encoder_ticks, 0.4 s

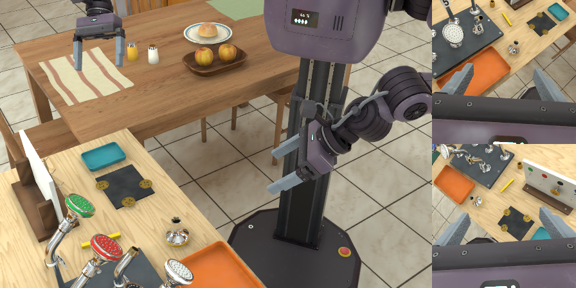R joints 84 140 -87 120 -50 28 -99, 296 -518 368, 64 24 -73, 9 -97 -23, 110. L joints 69 45 -70 105 -56 7 -113, 495 3 331, 10 -71 -69, -98 -18 4, 94. Torso joints 832. Camera 1226 141 972, -74 -27 -62, -34 94 0
3007,3637,1056,3418,1482,2369,923,110,2828,2564,1251,3242,1406,2129,761,94,832

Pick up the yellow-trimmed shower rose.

3008,3637,1056,3418,1482,2369,923,110,2782,2423,1182,3235,1444,1891,888,86,832
